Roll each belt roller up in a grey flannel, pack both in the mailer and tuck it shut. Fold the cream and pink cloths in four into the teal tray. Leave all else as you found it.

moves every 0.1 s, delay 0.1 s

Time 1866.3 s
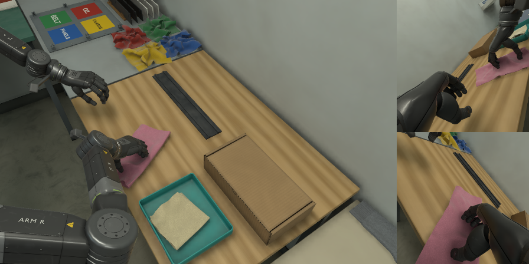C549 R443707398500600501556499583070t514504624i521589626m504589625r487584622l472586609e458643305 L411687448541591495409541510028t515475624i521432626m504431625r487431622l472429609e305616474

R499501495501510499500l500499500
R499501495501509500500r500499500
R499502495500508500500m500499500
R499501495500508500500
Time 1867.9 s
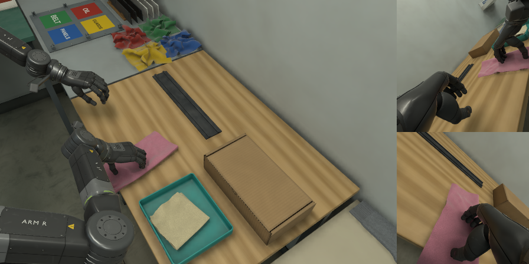C549 R442707393501600501584499554069t514504624i521588625m504588625r488583622l473584609e455650307 L411687448541591495409541510028t515475624i521432626m504431625r487431622l472429609e305616474

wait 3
R499501498
R498501497500501499500
R498501496500502499500
R498502496500503500500
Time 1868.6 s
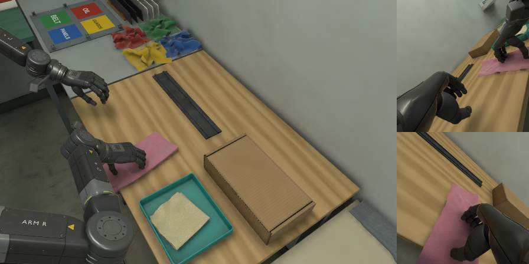C549 R442707393502600501585498553068t514504625i521588625m504588625r488583622l473584609e455651307 L411687448541591495409541510028t515475624i521432626m504431625r487431622l472429609e305616474

R497502496500503500500
R497501496500503499500
R497501496500502499500
R498501497500502499500
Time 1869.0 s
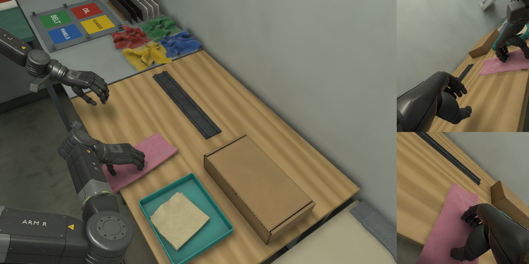C549 R441707392502600500587498550068t514504625i521588625m504588625r488583622l473584609e454652308 L411687448541591495409541510028t515475624i521432626m504431625r487431622l472429609e305616474

R499502497
hold
R499502498501500500500
hold
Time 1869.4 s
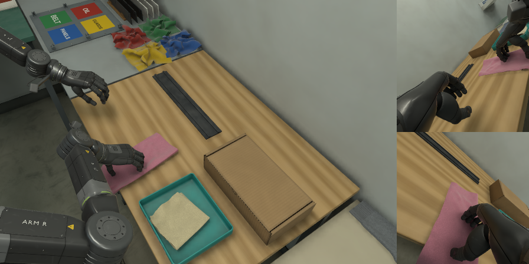C549 R441707391502600501587498549068t514505625i521588625m504588625r488583622l473584609e454652308 L411687448541591495409541510028t515475624i521432626m504431625r487431622l472429609e305616474

hold
R500496499
R499492499501499499500
R499487499502499498500
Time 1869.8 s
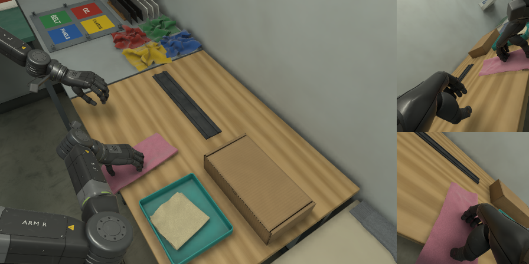C549 R441706391502600501587498549069t514504625i521588625m504588625r488583622l473584609e454652308 L411687448541591495409541511028t515475624i521432626m504431625r487431622l472429609e305616474

R499485498502499497500t501498500i500503500m500503500r500509500l500506500
R500485498502499497500t501496500i500506500m500506500r500511500l500511498
R499487498502499497500t500498500i500503500m500504500r500508500l500508498
R498491498502499497500i500501500m500501500l500503499
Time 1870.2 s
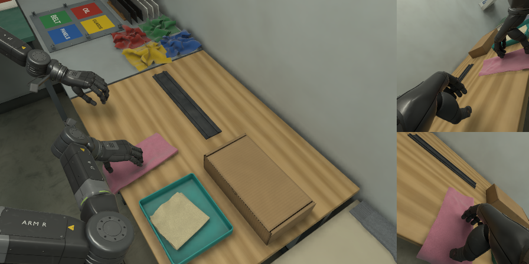C549 R440700391506600504586493550076t515501625i521592626m504592625r487592622l473593608e455650307 L411687448541591495409541510028t515475624i521432626m504431625r487431622l472429609e305616474

R496495496503499496500t500502500i500498500m500498500r500498500l500499500
R493497494504499494500t500504500
R491498493504499492500t500501500m500498500r500499500l500498501
R489498492505498491500t500503500i500499500r500498500e498504500
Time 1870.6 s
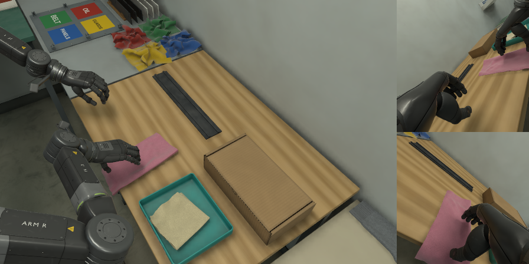C549 R438699389514599509584483551072t515504625i521590626m504591625r488591622l473592608e454651306 L411687448541591495409541510028t515475624i521432626m504431625r487431622l472429609e305616474

R488498491506498491500t500509500i500495500m500497500r500497500l500498501e498504499
R488498490506498491500t500503500i500497500m500497500
R487499490506499491500t500505500i500497500m500497500r500497500l500497501
R488500491506499491500t500499500r500499500l500498500
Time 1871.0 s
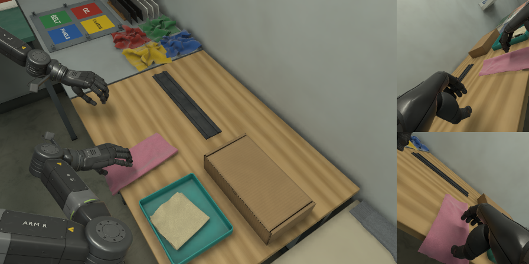C549 R434698386527595518580468551063t515509625i521587626m504587625r488588622l473590609e453654305 L411687448541591495409541510028t515475624i521432626m504431625r487431622l472429609e305616474

R489500491505499491500t500503500r500497500l500497500
R491501492505499492500t500508500i500496500m500498500
R491503492505498492500t500499500i500501500m500499500r500497500l499499500
R491505492505498492500t500503500i500497500m500498500
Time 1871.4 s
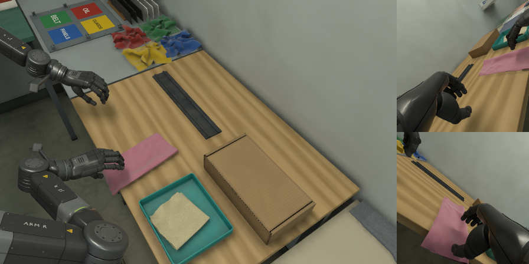C549 R430699384538589525574454549056t515514625i521584626m504586625r488585622l473586609e450658305 L411687448541591495409541510028t515475624i521432626m504431625r487431622l472429609e305616474

R491506491505499492500t500497500m500498500r500498500l500498500
R492508492505499493500t500502500i500499500m500499500
R493509493505499493500t500507499i500497500m500498500r500498500l500498500
R495509495505499494500t500499500i501500500m500499500e491511494
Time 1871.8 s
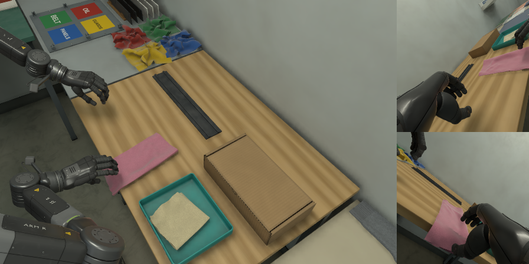C549 R427702381547582532568443547054t515514625i521583626m504584625r488583622l473584609e447662304 L411687448541591495409541510028t515475624i521432626m504431625r487431622l472429609e305616474

R496509496504499495500t500504500i500496500m500498500e490512492
R498509497503499495500t500496500i500499500m500498500e491511491
R499509497503499496500t500498500m500497500r500499500l500499500e493509492
R500509498503499497500m500498500e493508492
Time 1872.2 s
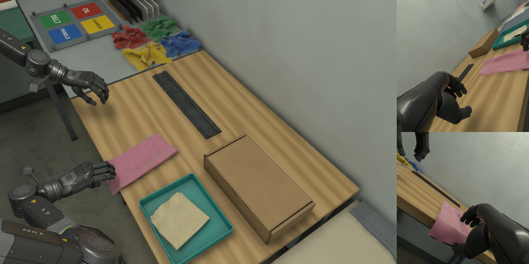C549 R425705380552577537563436545052t515514624i521581626m504582625r488582622l473584609e444667301 L411687448541591495409541510028t515475624i521432626m504431625r487431622l472429609e305616474

R500510499502499497500t500499500i500499500e493508492
R500508499e493507493
R500506499501499499500e494505493
hold
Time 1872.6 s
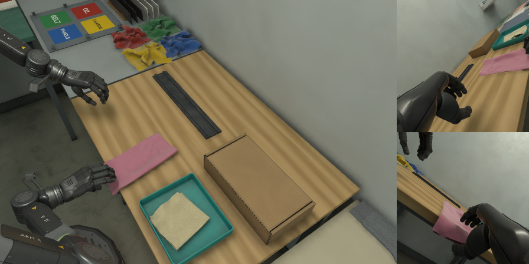C549 R425709380554575539560433544052t515513624i521580626m504581625r488581622l473583609e441670298 L411687448541591495409541510028t515475624i521432626m504431625r487431622l472429609e305616474

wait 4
R501500499
hold
hold
hold
R502501500501500499500t500498500i500502500m500502500r500502500l500502500
R503502501t500497500i500503500m500503500r500503500l500503500e496504497
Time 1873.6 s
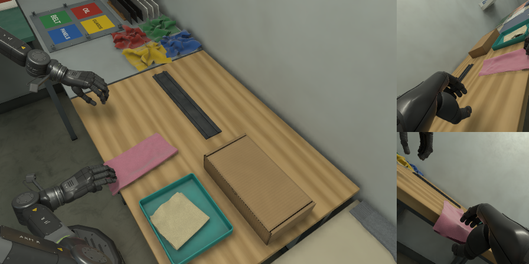C549 R426709380554574540560433544052t515513624i521580626m504581625r488581622l473583609e441670298 L411687448541591495409541511028t515475624i521432626m504431625r487431622l472429609e305616474

R503503502501501499500t500496500i500504500m500503500r500503500l500503500e495505496
R504503501501501498500t500498500
R503503501502500498500t500497500i500504500m500503500r500503500l500503500
R503504501
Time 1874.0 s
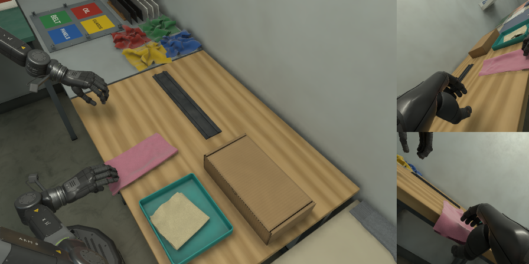C549 R427711381556572540558431543059t515510624i521584626m504584625r488584622l473587609e439671297 L411687447541591495409541511028t515475624i521432626m504431625r487431622l472429609e305616474

R503504501501500499500t500496500i500504500m500504500r500504500l501500500
R504503502501500498500l500502500
R506501503
R508500504
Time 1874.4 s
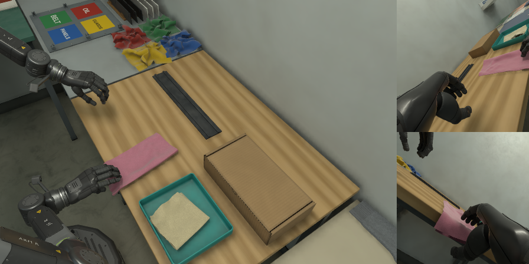C549 R428712382557570542557429542067t515506625i521588626m504588625r488588622l473589609e439671297 L411687448541591495409541510028t515475624i521432626m504431625r487431622l472429609e305616474

R510499505
R510499505
R510499505
R509499504t500501500i500498500m500499500r500499500l500499500
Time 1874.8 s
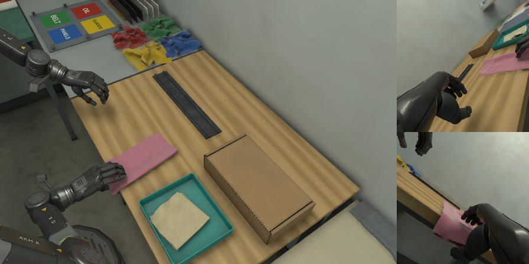C549 R432712385558570542557429542067t515506625i521588626m504588625r488588622l473591609e440670298 L411687448541591495409541510028t515475624i521432626m504431625r487431622l472429609e305616474

R505497502t500504500i500499500r500495500l500496501
R501495500t500502500m500498500r500499500l500498501e503497502
R500494499t500503500i500499500m500499500r500495500l500496500e503497502
R500493498t501508500i500496500m500497500l500496500e503498501
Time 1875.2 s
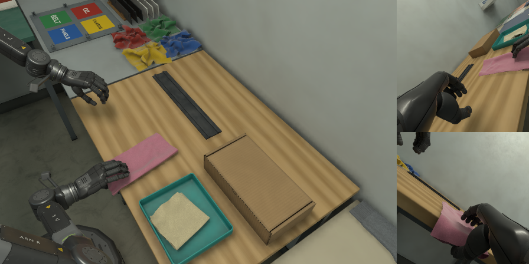C549 R434711386557570542557429542064t515508625i521587626m504587625r488586622l473588609e441669298 L411687448541591495409541510028t515475624i521432626m504431625r487431622l472429609e305616474

R500494498t500502500i500497500r500499500l500499500
R499494498t500505500i500497500m500497500r500497500l500498500
R499493499t500499500r500500499l500500499
R500493499t500503500r500496500l500496500
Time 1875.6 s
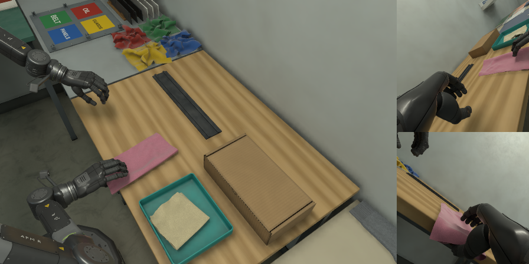C549 R433709385557571542557429542056t515513625i521584626m504584625r488582622l473584610e442669298 L411687448541591495409541511028t515475624i521432626m504431625r487431622l472429609e305616474

R500495499500500501500t500510499i500495500m500497500r500496500l499497500
R499496498t500503500m500495500r500497500
R499496498499500501500i500496500
R500496498t500504500m500498500r500496500l500496500
